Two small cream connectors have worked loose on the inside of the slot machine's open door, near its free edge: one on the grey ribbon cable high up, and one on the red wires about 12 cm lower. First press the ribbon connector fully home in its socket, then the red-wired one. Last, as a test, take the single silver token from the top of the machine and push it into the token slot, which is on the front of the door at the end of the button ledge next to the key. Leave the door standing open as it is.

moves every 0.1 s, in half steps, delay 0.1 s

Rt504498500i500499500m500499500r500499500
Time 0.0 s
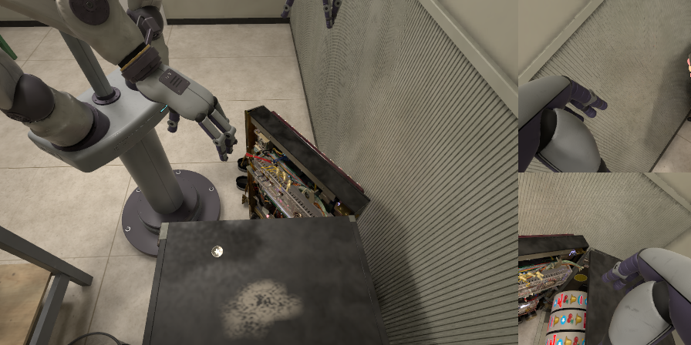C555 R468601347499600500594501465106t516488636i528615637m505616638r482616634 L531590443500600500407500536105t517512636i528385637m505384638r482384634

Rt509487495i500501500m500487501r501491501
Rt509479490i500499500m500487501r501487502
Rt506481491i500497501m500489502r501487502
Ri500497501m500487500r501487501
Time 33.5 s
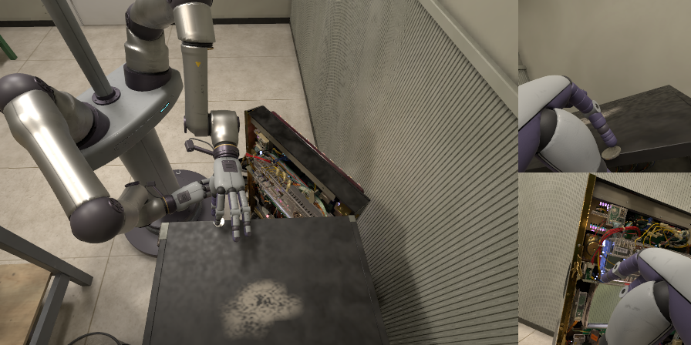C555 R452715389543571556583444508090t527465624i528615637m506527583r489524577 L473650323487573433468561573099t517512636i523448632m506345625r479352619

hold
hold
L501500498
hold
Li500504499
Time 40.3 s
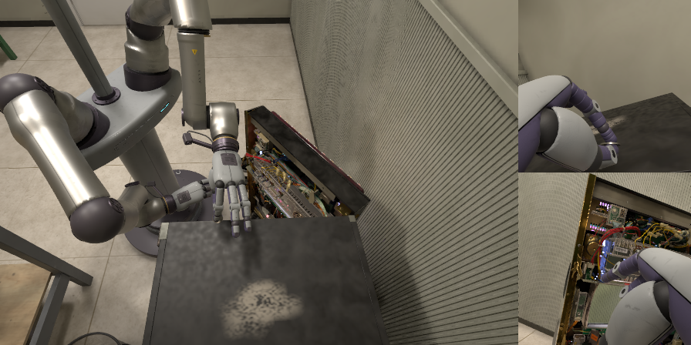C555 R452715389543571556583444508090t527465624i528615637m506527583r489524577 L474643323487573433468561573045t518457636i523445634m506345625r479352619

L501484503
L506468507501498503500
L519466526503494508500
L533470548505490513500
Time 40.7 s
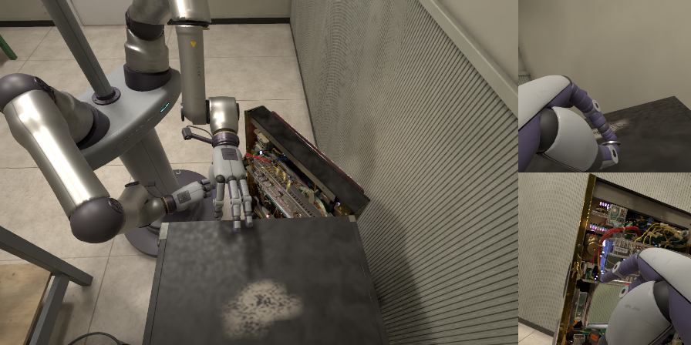C555 R452715389543571556582444508090t527465624i528615637m505527583r489524577 L475638326487574434465559573046t519457636i523445634m505345625r479352619

L546472568507484519500
L550476577507482523500
L553480585504480524500
L551484588504480524500
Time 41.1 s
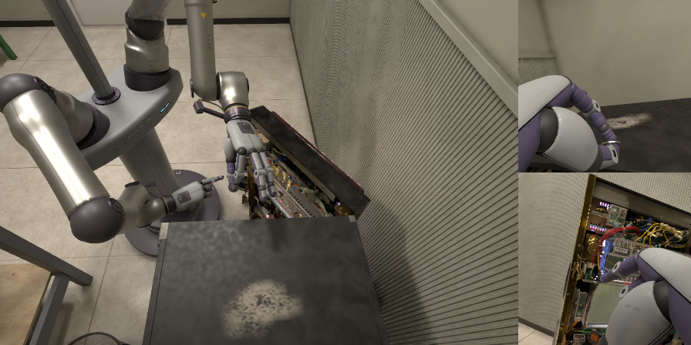C555 R452715389543571556582444508090t527465624i528615637m506527583r489524577 L487632345483574435444547568046t519457636i523445634m505345625r479352619

L551486590505478522500
L551490590505478522500
L549492589502476523500
L548496591501476522500
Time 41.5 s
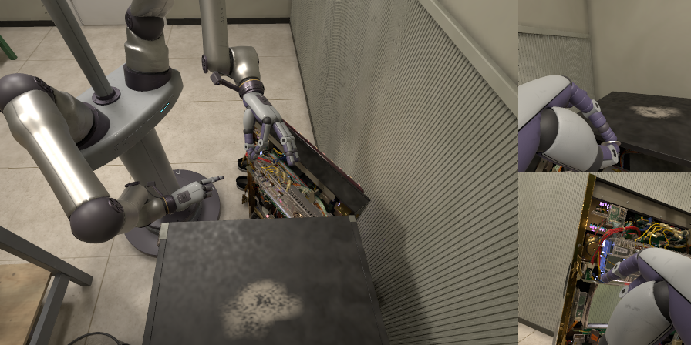C555 R452715389543571556582444508090t527465624i528615637m505527583r489524577 L499629365482572433425534557046t519457636i523445634m506345625r479352619

L545498592500476520500
L544502594500474520500
L541506592500474520500
L541508592498474519500
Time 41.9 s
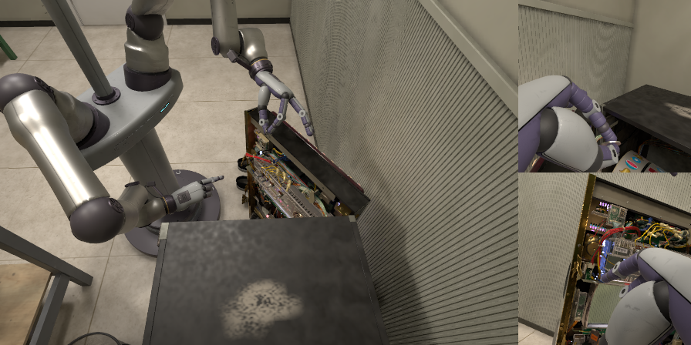C555 R452715389543571556582444508090t527465624i528615637m505527583r489524577 L507630383484569430413524543046t519457636i523445634m505345625r479352619

L542510595496472518500
L540514594497472516500
L535520594497472516500
L535524596495472515500
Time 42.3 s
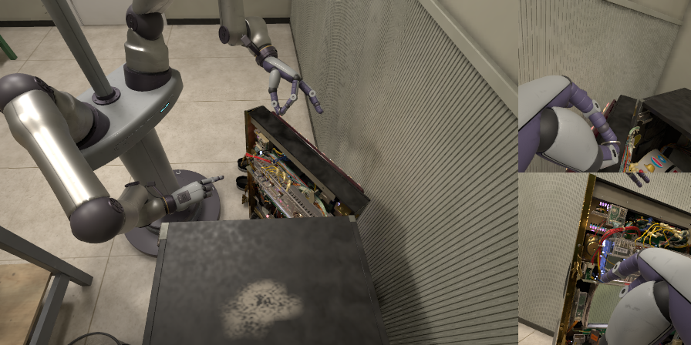C555 R452715389543571556582444508090t527465624i528615637m505527583r489524577 L517633406492565424403511520046t519457636i523445634m506345625r479352619

L533528595495472515500
L530534591495470515500
L526542590495470515500
L524552586494472517500
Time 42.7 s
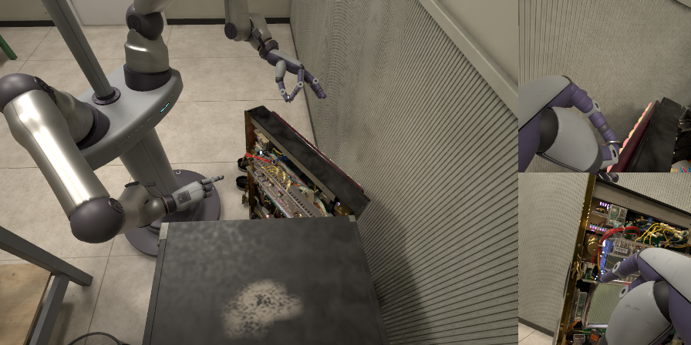C555 R452715389543571556582444508090t527465624i528615637m505527583r489524577 L524640424501561421400501500046t519457636i523445634m505345625r479352619

L517564577493474519500
L510576564495474520500
L504588544494478522500
L499598526493482525500
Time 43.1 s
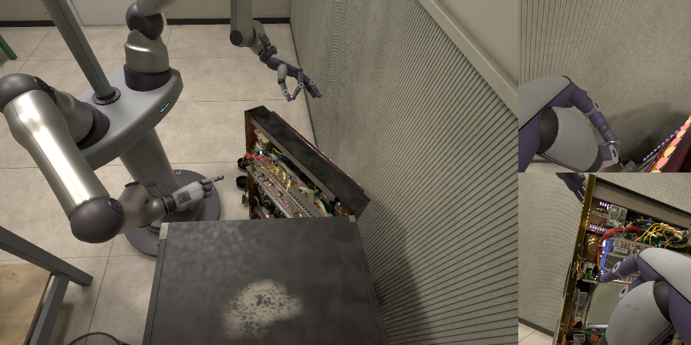C555 R452715389543571556582444508090t527465624i528615637m506527583r489524577 L526656438507558418403485482046t519457636i523445634m505345625r479352619

L495602511492484527500
L493602501492486527500
L490602493492486527500
L490604489492484527500
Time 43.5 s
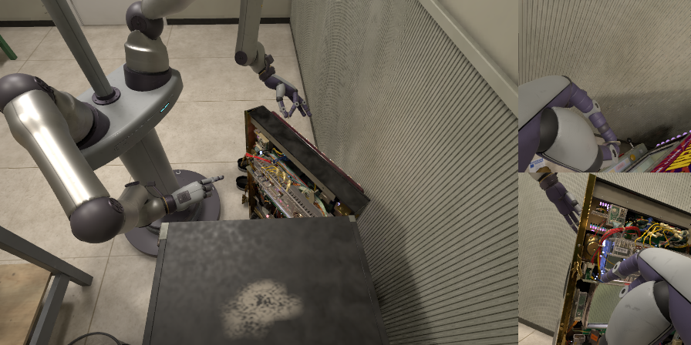C555 R452715389543571556583444508090t527465624i528615637m505527583r489524577 L525679438504553415411463473046t519457636i523445634m506345625r479352619

L490602489491482524500
L490602493492482523500
L489604495492480523500
L488602497492478521500
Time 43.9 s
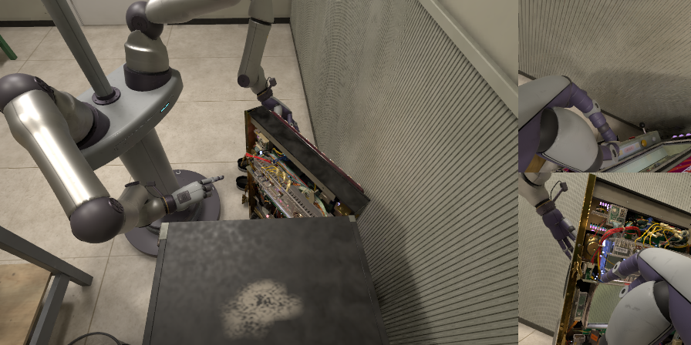C555 R452715389543571556583444508090t527465624i528615637m506527583r489524577 L523702436507547412424446465046t519457636i523445634m506345625r479352619

L487604500492478521500
L485602504492476521500
L483602508493474519500
L480602510492474516500
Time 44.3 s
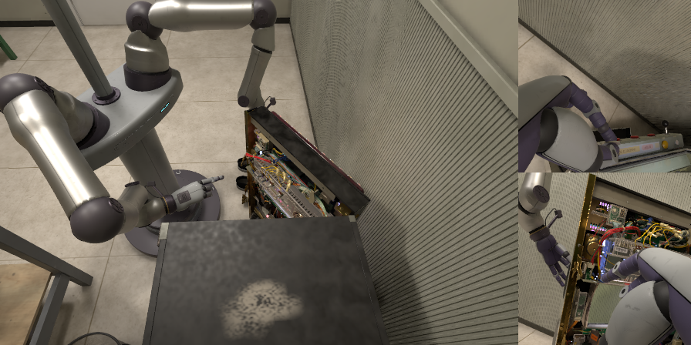C555 R452715389543571556583444508090t527465624i528615637m505527583r489524577 L520724437516543411440432456046t519457636i523445634m506345625r479352619

L476600504493476514500
L477596498495478511500
L479580488499486506500
L483560481
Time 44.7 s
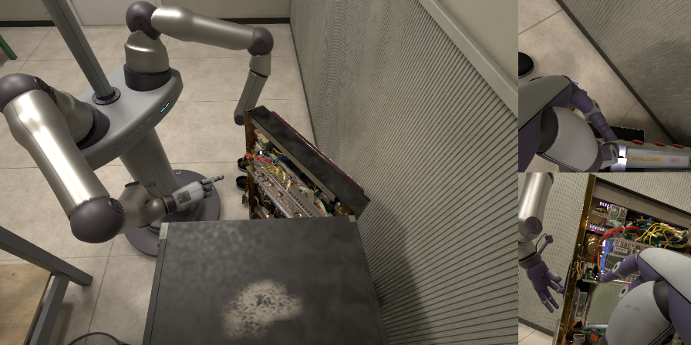C555 R452715389543571556583444508090t527465624i528615637m505527583r489524577 L515745437525541412453426452046t519457636i523445634m506345625r479352619

L489540481
L493526488500500500500
L496512494
hold
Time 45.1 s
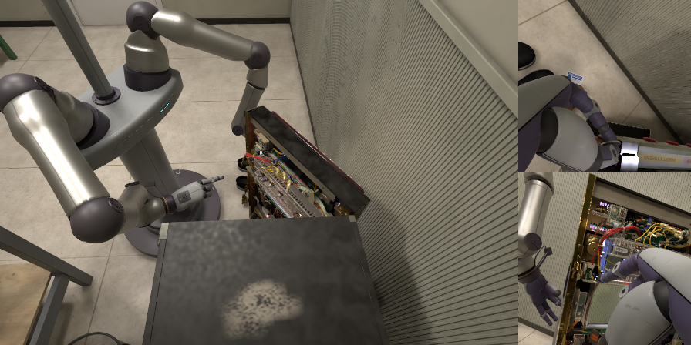C555 R452715389543571556583444508090t527465624i528615637m505527583r489524577 L513751434526541413453426452046t519457636i523445634m505345625r479352619

hold
Lt498498500i499509495
Lt497494498i499511494
Lt496491496
Lt498490497i499509495
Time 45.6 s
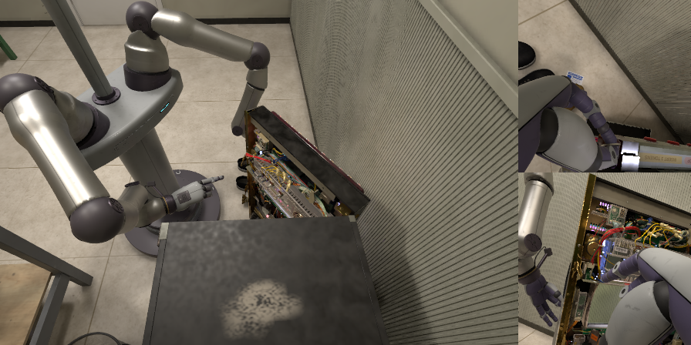C555 R452715389543571556583444508090t527465624i528615637m506527583r489524577 L513751434526541413453426451045t515459636i523448632m506345625r479352619

Lt502490497i499508495
Lt508490497i499508496
Lt513491498i499508496
hold
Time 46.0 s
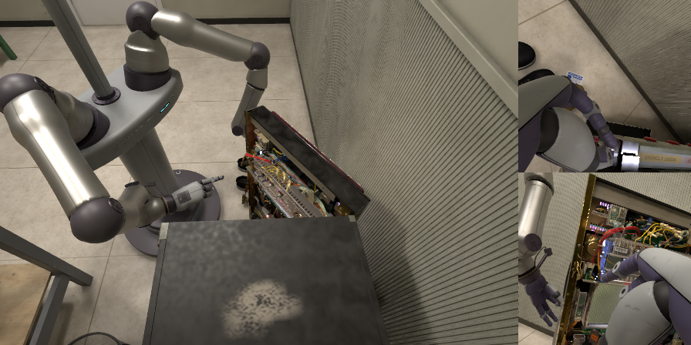C555 R452715389543571556583444508090t527465624i528615637m505527583r489524577 L513751434526541413453426451042t512457635i522450631m505345625r479352619

Lt507498500
Lt510496499
Lt513497499
Lt516497499
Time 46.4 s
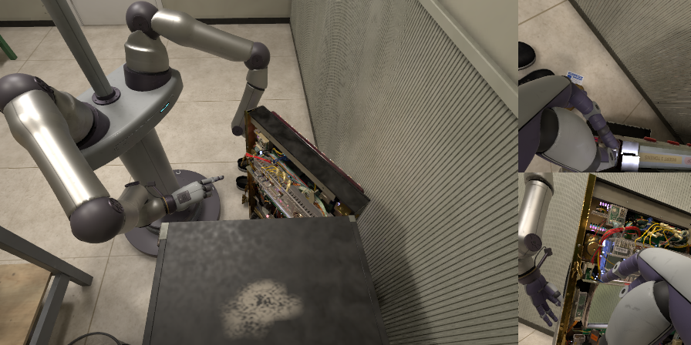C555 R452715389543571556583444508090t527465624i528615637m505527583r489524577 L513751434526541413453426451047t516462637i522452631m506345625r479352619

L501500498t514494498
L505502489500500504500t505489497
L511504476501498507500
L518506466500498509500
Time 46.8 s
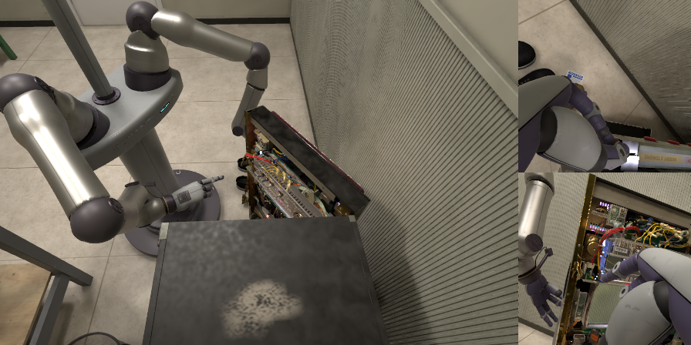C555 R452715389543571556583444508090t527465624i528615637m506527583r489524577 L514752431525542413456425451047t530463637i522454630m506345625r479352619

L521508459500498513500
L520508458500498513500
L520508458501498512500
L515510467500498509500
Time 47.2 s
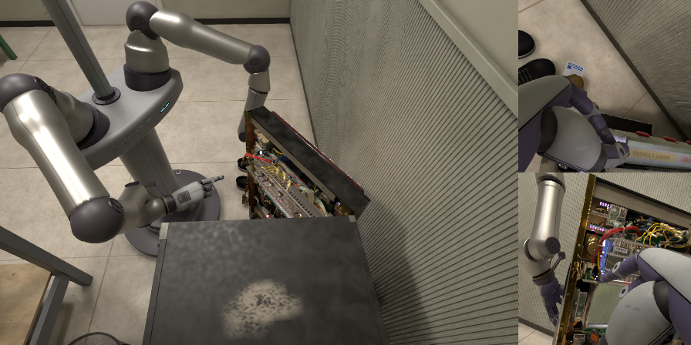C555 R452715389543571556583444508090t527465624i528615637m506527583r489524577 L518753423523544413463422450047t530463637i522453630m506345625r479352619

L509512476
L504512486
L502508490
hold
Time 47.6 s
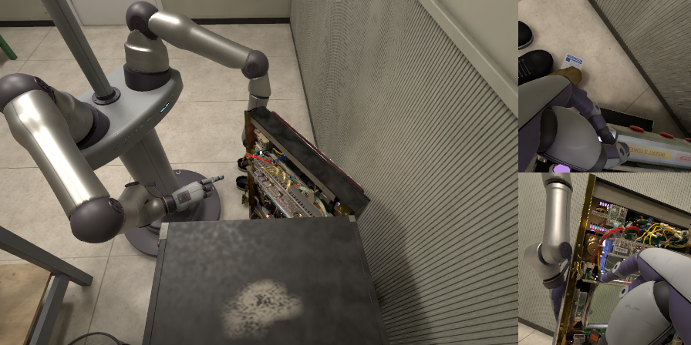C555 R452715389543571556583444508090t527465624i528615637m506527583r489524577 L520756419522545413465420450047t530463637i522453630m506345625r479352619

hold
hold
L502500501502502496500
L504500502503506493500
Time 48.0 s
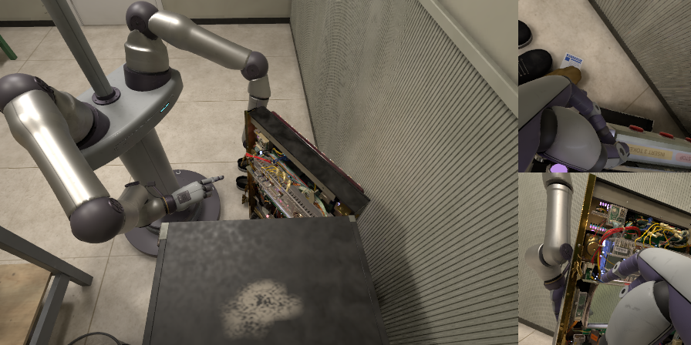C555 R452715389543571556583444508090t527465624i528615637m506527583r489524577 L520756418522545413464421450047t530463637i522453630m506345625r479352619

L505500503503512488500
L505500503506514483500
L505500503506518478500
L508498502507520477500
